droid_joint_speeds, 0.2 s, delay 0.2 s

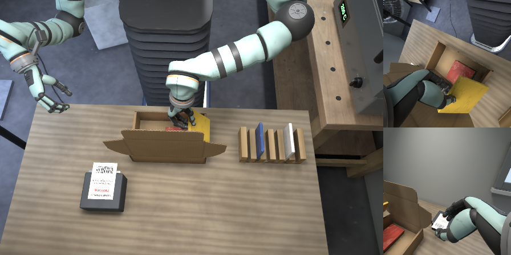R joints 18 14 20 116 86 -111 55, 463 -237 282, 6 65 -76, 100 1 9, 28, tips 13 19 104, 17 59 105, 3 60 105. L joints 75 38 -80 92 95 -84 -1, 478 97 188, 26 55 -80, 0 83 56, 4, tips 13 -32 104, 18 -47 105, 4 -48 105. Torso joints 365. Camera 822 108 977, -39 -1 -92, -4 100 1

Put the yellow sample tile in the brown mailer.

[0.00, 0.00, -0.01, 0.00, -0.01, 0.00, 0.01, 0.65, 0.000, 0.000, 0.000, 0.000, 0.000, 0.000, 0.000, 0.000, 0.000, -0.06, -0.73, -0.29, -0.81, -0.10, -0.18, 0.04, 1.00, 0.000, 0.000, 0.000, 0.000, 0.000, 0.000, 0.000, 0.000, 0.000, 0.000]
